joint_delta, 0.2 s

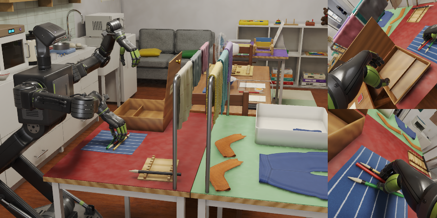R joints 90 19 -101 127 -133 92 -64, 381 1 802, 0 9 -100, 100 -7 0, 16, tips 15 31 124, 21 62 125, 4 62 125, -12 62 122, -27 64 109. L joints 112 81 -59 117 105 -100 22, 337 333 1096, 1 1 -100, -94 34 0, 50, tips 15 -14 124, 21 -79 126, 4 -80 126, -12 -80 122, -28 -81 109. Torso joints 291. Base. Camera 1015 -1747 1527, -22 93 -30, 97 22 -1

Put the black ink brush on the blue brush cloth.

R519503522506531509492499t500501499i500500500m500501500r500500500l500501500 L500500500500500500500501t500500500i500500500m500500500l500500499 B500500500
